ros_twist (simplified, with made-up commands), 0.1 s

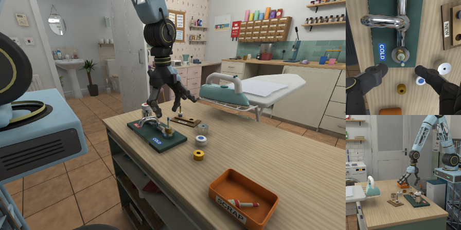R 505 22 146, 9 0 -100, 99 -4 9, 53, tips 0 -43 176, 30 121 160, 0 33 178, -30 124 158. Camera 129 -455 386, 59 70 -40, 76 -65 -1

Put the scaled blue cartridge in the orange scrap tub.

twist: {linear: {x: -0.003, y: -0.008, z: -0.030}, angular: {x: 0.00, y: 0.00, z: 0.00}}
gripper: {position: 0.046}
thumb: {thumb_x: 0.000, thumb_y: 0.000, thumb_z: 0.000}
index: {index_x: 0.000, index_y: 0.000, index_z: 0.000}
middle: {middle_x: 0.000, middle_y: -0.037, middle_z: -0.003}
ring: {ring_x: 0.000, ring_y: 0.012, ring_z: -0.003}
